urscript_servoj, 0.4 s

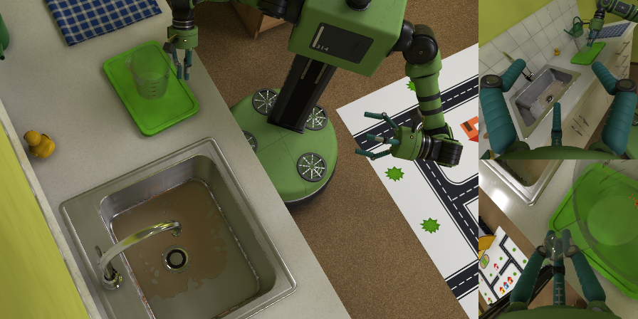R joints -35 33 71 138 -93 96 -24, 283 -407 1030, 59 24 -77, 39 -92 0, 15. L joints 32 34 3 120 -64 78 -28, 404 105 1240, 7 -100 -7, -100 -7 2, 102. Torso joints 772. Camera 1121 -211 2550, -38 2 -92, -27 95 14
servoj([-0.6166, 0.5783, 1.2325, 2.4095, -1.6188, 1.6750, -0.4142]) # right
rq_move(216) # right
servoj([0.5570, 0.5936, 0.0596, 2.0940, -1.1185, 1.3560, -0.4938]) # left
rq_move(0) # left
set_torso([0.772])

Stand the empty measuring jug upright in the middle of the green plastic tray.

servoj([-0.6420, 0.4822, 1.2166, 2.3971, -1.6940, 1.6425, -0.4913]) # right
rq_move(255) # right
servoj([0.5554, 0.5944, 0.0616, 2.0963, -1.1185, 1.3554, -0.4929]) # left
